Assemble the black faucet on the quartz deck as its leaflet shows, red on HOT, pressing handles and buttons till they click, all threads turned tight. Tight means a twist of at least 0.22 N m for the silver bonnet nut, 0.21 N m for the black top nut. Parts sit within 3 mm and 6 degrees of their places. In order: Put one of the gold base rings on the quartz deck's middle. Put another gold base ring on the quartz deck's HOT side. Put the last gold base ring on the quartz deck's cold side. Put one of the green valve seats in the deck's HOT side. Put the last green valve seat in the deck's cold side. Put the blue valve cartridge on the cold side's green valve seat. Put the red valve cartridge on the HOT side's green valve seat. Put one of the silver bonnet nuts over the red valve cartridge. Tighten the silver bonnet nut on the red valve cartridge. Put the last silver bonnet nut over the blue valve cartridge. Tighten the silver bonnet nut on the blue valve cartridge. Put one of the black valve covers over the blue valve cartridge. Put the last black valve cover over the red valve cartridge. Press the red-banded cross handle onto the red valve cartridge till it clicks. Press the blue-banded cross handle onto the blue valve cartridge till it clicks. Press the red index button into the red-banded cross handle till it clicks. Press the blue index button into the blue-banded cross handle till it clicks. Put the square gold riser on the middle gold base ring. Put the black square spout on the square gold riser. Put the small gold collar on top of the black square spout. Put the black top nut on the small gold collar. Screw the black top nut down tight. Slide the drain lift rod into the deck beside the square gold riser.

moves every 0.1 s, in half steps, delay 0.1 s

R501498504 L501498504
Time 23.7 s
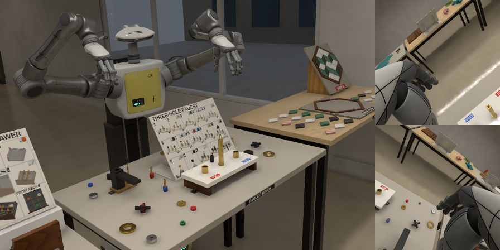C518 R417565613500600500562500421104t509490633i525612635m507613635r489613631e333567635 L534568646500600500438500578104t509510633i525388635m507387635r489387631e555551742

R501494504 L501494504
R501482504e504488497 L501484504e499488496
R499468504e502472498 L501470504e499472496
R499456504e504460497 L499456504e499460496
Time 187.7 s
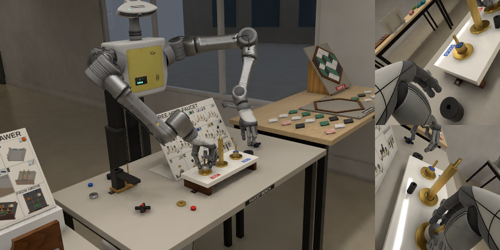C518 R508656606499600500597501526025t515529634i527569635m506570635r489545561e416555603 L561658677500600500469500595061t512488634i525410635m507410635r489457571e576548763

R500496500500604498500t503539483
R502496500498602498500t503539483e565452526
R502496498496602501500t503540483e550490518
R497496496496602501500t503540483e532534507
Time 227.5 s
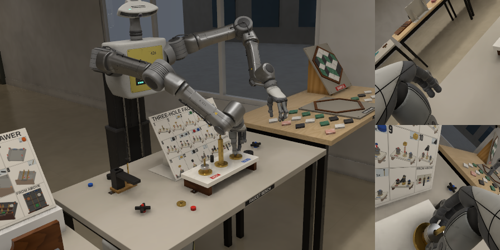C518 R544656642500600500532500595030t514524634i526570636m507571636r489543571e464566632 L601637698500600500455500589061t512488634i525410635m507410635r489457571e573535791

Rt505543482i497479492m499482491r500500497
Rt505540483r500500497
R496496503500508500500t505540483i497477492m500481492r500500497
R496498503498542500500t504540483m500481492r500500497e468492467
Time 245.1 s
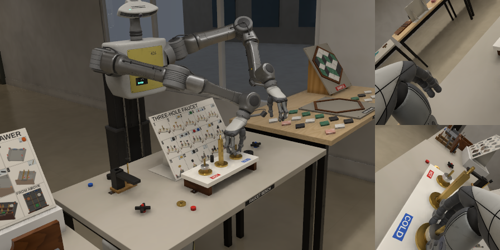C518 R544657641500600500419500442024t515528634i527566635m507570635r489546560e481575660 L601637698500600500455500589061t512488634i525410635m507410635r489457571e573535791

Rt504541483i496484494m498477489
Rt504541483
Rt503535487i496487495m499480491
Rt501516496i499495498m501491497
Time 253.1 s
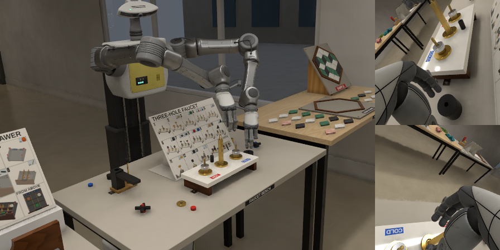C518 R536625635501600499512499401041t514522634i526579635m507580635r489544571e456541625 L563662678500600500510500599061t512488634i525410635m507410635r489457571e577556770

R410496432502482502500e403488439
R410498432500484502500e400484447
R410498434500484500500e397488454
R410500434500484500500e392492459
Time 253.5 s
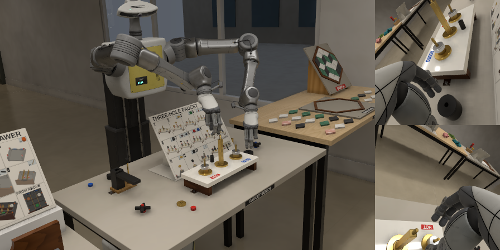C518 R517624620500600500525500403041t514522634i526579635m507580635r489544571e435537612 L563662677500600500510500599061t512488634i525410635m507410635r489457571e577556770

R410500432500484500500e389496465
R412500431500484500500e386498472
R410498432502482502500e388498482
R410498434502482502500e389496490
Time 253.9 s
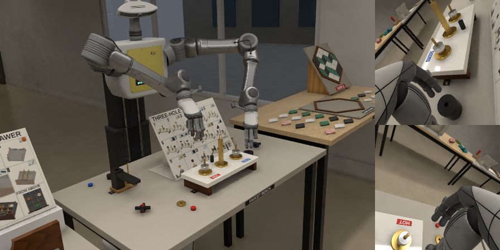C518 R498624606500600499537499407041t514522634i526579635m507580635r489544571e410535605 L563662677500600500510500599061t512488634i525410635m507410635r489457571e577556770

R412498433500484500500e394500497
R412500433500484500500e393500503
R412500435500484500500e400498510
R412498433500484498500e403498516
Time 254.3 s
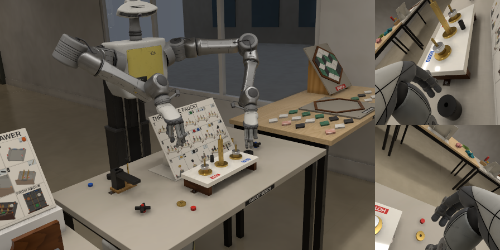C518 R478624591499600500549500413041t514522634i526579635m507580635r489544571e385534604 L563662677500600500510500599061t512488634i525410635m507410635r489457571e577556770

R412498433500484498500e412496520
R412500435500484500500
R414508435500484500500
R421530440500486500500
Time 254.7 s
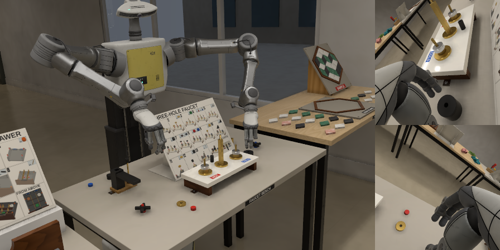C518 R459624576500600500560500420041t514522634i526579635m507580635r489544571e364533609 L563662677500600500510500599061t512488634i525410635m507410635r489457571e577556770

R433554450500488500500
R456580467500492500500
R477598483500496500500
R491602497e521564480
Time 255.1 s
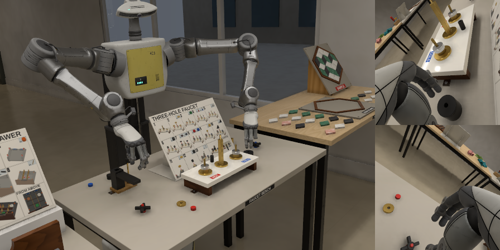C518 R445636565500600500567500426041t514522634i526579635m507580635r489544571e357539610 L563661677500600500510500599061t512488634i525410635m507410635r489457571e577556770

R498596502e523568482
R501574504e520560487
R501552506
R501524504
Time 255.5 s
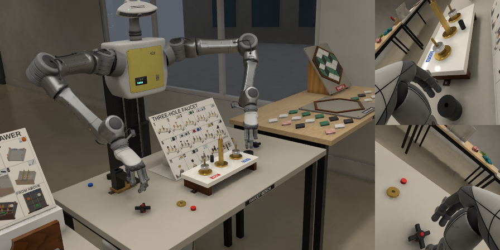C518 R444656564499600501568501426041t514522634i526579635m507580635r489544571e360552607 L563662677500600500510500599061t512488634i525410635m507410635r489457571e577556770

R501506504
hold
hold
hold
hold
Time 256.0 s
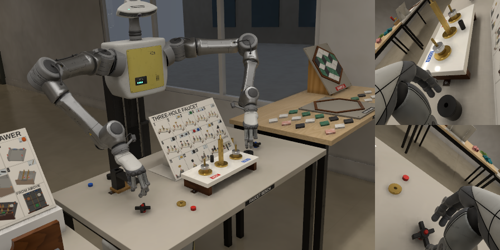C518 R444660564500600500567500426041t514522634i526579635m507580635r489544571e360555607 L563662677500600500510500599061t512488634i525410635m507410635r489457571e577556770

R503496504
hold
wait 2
Rt500499501i500502501m500499500
Rt499492502i498510502m499491496
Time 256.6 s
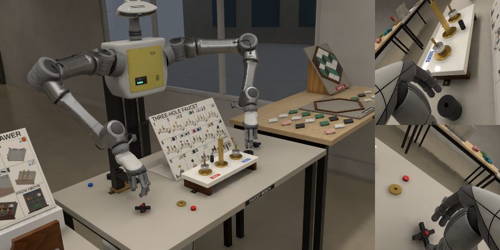C518 R444659564500600500567500426041t514522634i526579635m507579635r489544571e361555607 L563662677500600500510500599061t512488634i525410635m507410635r489457571e577556770

Rt497481502i495521502m499476478
Rt496473499i493526499m500470457
Rt497476497i494522497m501479452
Ri495512497m501492469
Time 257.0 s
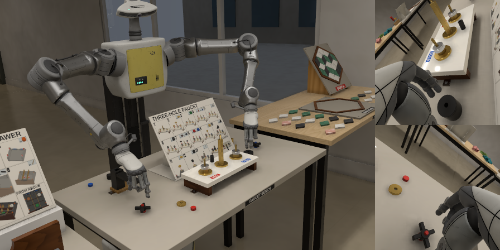C518 R444659564500600500567500426061t510500635i520604637m506550602r489544571e361555607 L563662677500600500510500599061t512488634i525410635m507410635r489457571e577556770

Rm501498490
Rm500500497
hold
hold
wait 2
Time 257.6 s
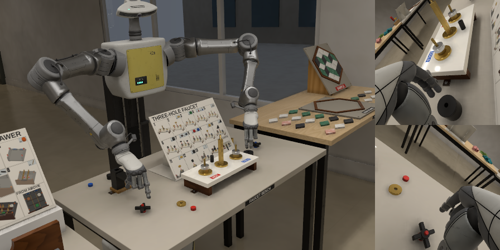C518 R444659564500600500567500426073t509490633i517612634m507547581r489544571e361555607 L563662677500600500510500599061t512488634i525410635m507410635r489457571e577556770

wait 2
Rt501504501i500496501 L498510490
Rt501508501i500492501 L497522480
Rt502510501i500489501 L497528480
Rt502511500i500489500 L498526486
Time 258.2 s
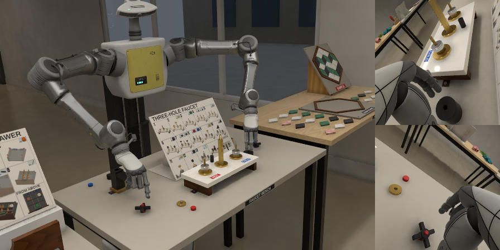C518 R444659565500600500567500426064t510496634i517605636m507547581r489544571e361555607 L563665674500600500510500599061t512488634i525410635m507410635r489457571e577559767

Rt502510500i500490500 L497524492
Rt502510500i500490500 L498522498
Rt502510500i500490500 L498522502
Rt502511500i500489500 L498520502
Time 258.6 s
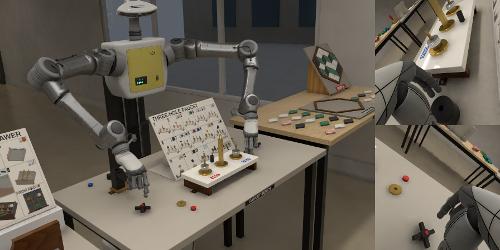C518 R444659564500600500567500426045t512508634i517592636m507547581r489544571e361555607 L563671673500600500510500599061t512488634i525410635m507410635r489457571e576564765

Rt502510500i500489500
Rt502509500i500495500 L500502502
Rt501507500i499495500
Rt499500500i500494499m500500499
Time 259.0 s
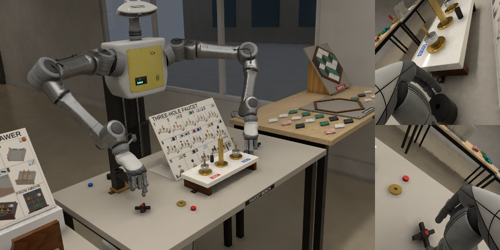C518 R444660564500600500567500426027t514520634i517581636m507547581r489544571e361555607 L562673673500600500510500599061t512488634i525410635m507410635r489457571e576567765

Rt501513498i502480496m500500497r500500498
Rt500499500i500499500m501500500r500500501 Lt500498500i500502500m500501500
Rt500499500i500503501m500500501r500500501 Lt501495500i500505500m500505500
Rt499496501i498509502 Lt501495500i500505500
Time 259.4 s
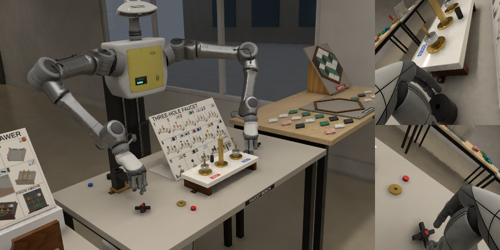C518 R444659564500600500567500426017t515526633i517571635m507547579r489544571e361555607 L562673673500600500510500599059t512487634i525411635m507411635r489457571e576567765

Lt501495500i500505500m500505500
Lt501496500i500505500m500505500
Ri500501500 Li500505500m500505500
Lt501497500i500504500m500505500
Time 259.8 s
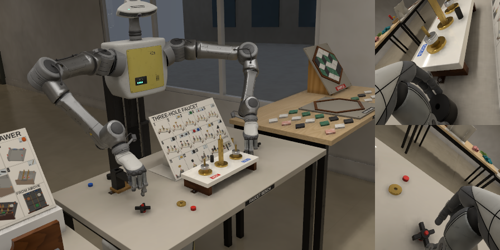C518 R444659564500600500567500426022t514523634i516577636m507547580r489544572e361555607 L562673673500600500510500599047t513481634i525418635m507418635r489457571e576567765

Lt501497500i500504500m500505500
Lt500501500i500504500m500505500
Lt500498500i500501500m500501500
Lt501491499i500502500m500503499r500500498
Lt501483497i499504499m500505498r500500497
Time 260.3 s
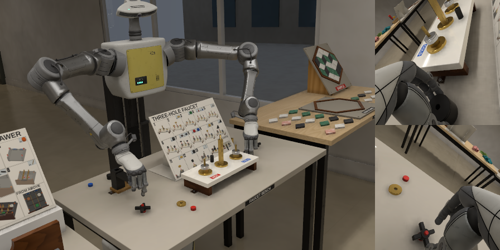C518 R444659564500600500567500426023t514524634i516578636m507547580r489544572e361555607 L562673673500600500510500599043t513481634i526421635m507422636r489457571e576567765

L500496502t501482497i499507499m500507498r500500497
L500484502t501482496i499509498m500509497r500500497
L498468502t501483497i499510498r500500497
L495456497t501483497r500500497
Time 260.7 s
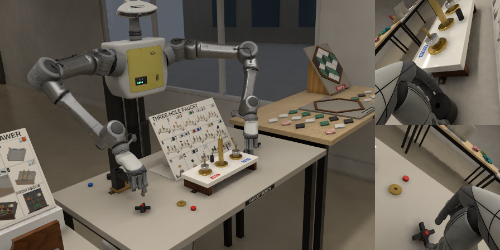C518 R445660564500600500567500426023t514524634i516578636m507547580r489544572e361555607 L563671673500600500510500599040t514478634i526421635m507422635r489457567e576566765

L490448491500496500500t501483497r500500497e501450480
L487430480500492500500t501483497r500499497
L483412472500488500500t501483497r500499497
L478404465500486500500t501483497r500499497
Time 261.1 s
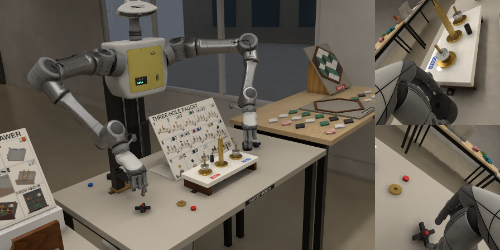C518 R444659564500600500567500426023t514524634i516578636m507547580r489544572e361555607 L560658669500600500506500600040t514478634i526421635m507422635r489456564e576555763

L473404460500484500500t501483497r500499498
L465420447502480502500t501483496
L457440434502474500500t501482496r500498499
L453466423500470500500t501482497e476486417
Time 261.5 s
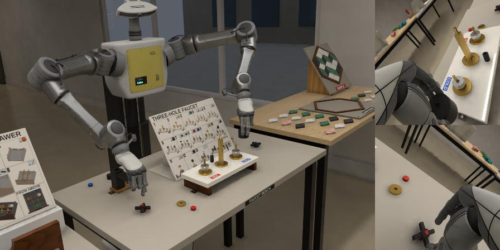C518 R444659565500600500567500426023t514524634i516578636m507547580r489544572e361555607 L554639658500600500492500600040t514478634i526422635m507423635r489455561e574540756

L453488421500470500500t501483497e473504409
L461502437500476498500t501483497e475514421
L471508460498484498500t501483496e483520448
L485516482498490498500t501482496
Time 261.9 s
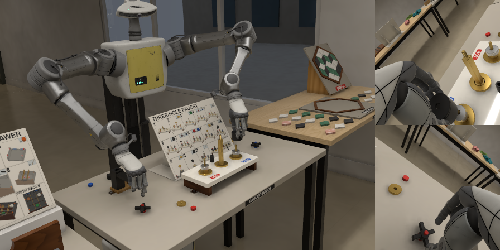C518 R444660564500600500567500426023t514524634i516578636m507547580r489544572e361555607 L545637643500600501472499596040t514478634i526422635m507423635r489453560e568538739

L495522497t501483496
L498516502t501483497
Lt501483497
Lt501483497
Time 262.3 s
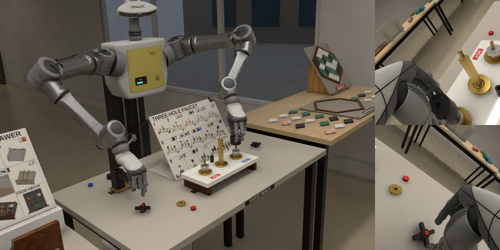C518 R444659564500600500567500426023t514524634i516578636m507547580r489544572e361555607 L544641642500600500469500595040t514478634i526422635m507423635r489453560e567543735

Lt501482497
L501498504t501482497
L501512504t501482496
L501528504t501483496
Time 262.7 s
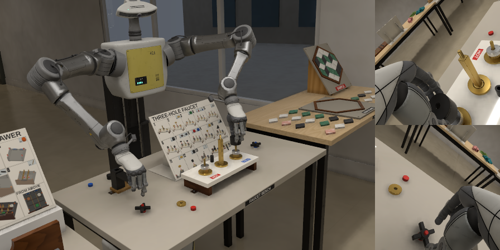C518 R444660564500600500567500426023t514524634i516578636m507547580r489544572e361555607 L544641641500600500469500595040t514478634i526421635m507422635r489453560e567543735

L501534504t501483496
L501532504t501483496
L499522504t501483497
L499512504t501483497
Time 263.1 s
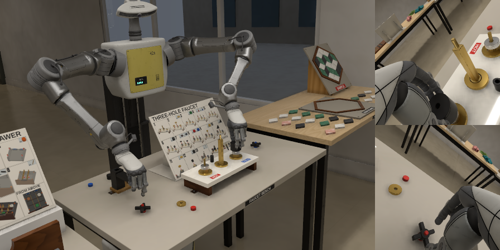C518 R444660564500600500567500426023t514524634i516578636m507547580r489544572e361555607 L544649642500600500469500595040t514478634i526421635m507423635r489453560e568550735

L501508504t501483497
L501506504t501482497
Lt501482496
Lt501482496
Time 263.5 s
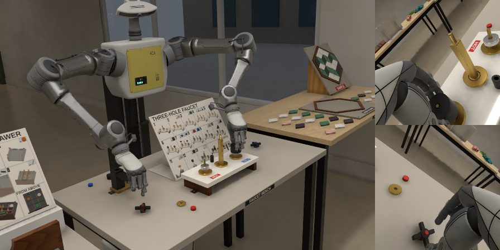C518 R444660564500600500567500426023t514524634i516578636m507547580r489544572e361555607 L544651642500600500469500595040t514478634i526421635m507422635r489453560e568552735

Lt501483496
Lt500483496
L500498502t500483496
L500510502t500483497
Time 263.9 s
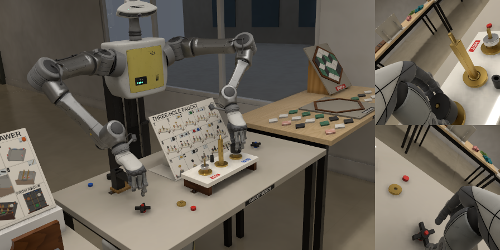C518 R444660564500600500567500426023t514524634i516578636m507547580r489544572e361555607 L544651642500600500469500595040t514478634i526421635m507423635r489453560e568552735

L498524502t500483497e499518492
L499524504t500482497
L501516504t500482496m500508498
Lt500482496
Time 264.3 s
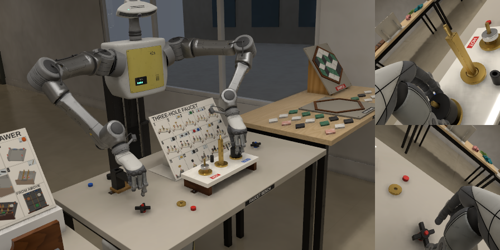C518 R444660564500600500567500426023t514524634i516578636m507547580r489544572e361555607 L544655642500600500469500595040t514478634i526422635m507423635r489453560e568555734

L498500502t500482496
Lt500483496
Lt500483496
Lt500486497i499507499m500507498
Lt500495499i500503499m500503499
Lt500500501i500499500m500499500
Lt500501500
Li500499500m500499500
